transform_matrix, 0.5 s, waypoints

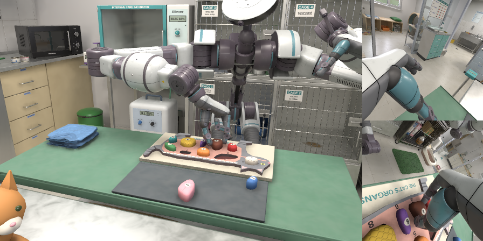R 589 -120 51, 30 11 -95, -35 94 0, 22, tips 22 28 154, 23 84 155, 9 56 78. L 650 252 311, 61 -43 -66, -61 -79 -5, 119, tips 21 13 152, 30 -130 154, 6 -130 154. Camera 1588 -154 473, -94 -9 -33, -10 99 0
right matrix: -0.887 -0.353 0.298 0.589 -0.334 0.936 0.112 -0.120 -0.318 0.000 -0.948 0.051; gripper: 0.022; thumb: 0.022 0.028 0.154; index: 0.023 0.084 0.155; middle: 0.009 0.056 0.078
left matrix: 0.503 -0.609 0.614 0.650 -0.432 -0.792 -0.432 0.252 0.749 -0.048 -0.661 0.311; gripper: 0.119; thumb: 0.021 0.013 0.152; index: 0.030 -0.130 0.154; middle: 0.006 -0.130 0.154

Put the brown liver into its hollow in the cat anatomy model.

right matrix: -0.886 -0.359 0.294 0.589 -0.339 0.933 0.116 -0.120 -0.316 0.003 -0.949 0.046; gripper: 0.006; thumb: 0.022 0.033 0.153; index: 0.023 0.079 0.154
left matrix: 0.502 -0.609 0.614 0.650 -0.432 -0.792 -0.432 0.252 0.749 -0.048 -0.661 0.311
